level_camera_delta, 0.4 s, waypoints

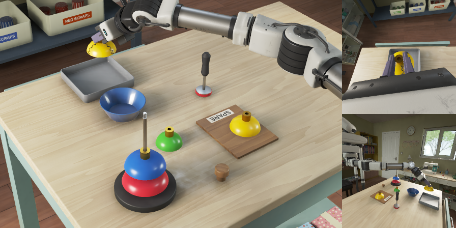R -168 725 1272, -58 63 52, 66 0 75, 21. Base. Camera 883, 1 61 79, 100 -2 0

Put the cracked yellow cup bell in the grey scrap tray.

R493582519501502500490 B500500500
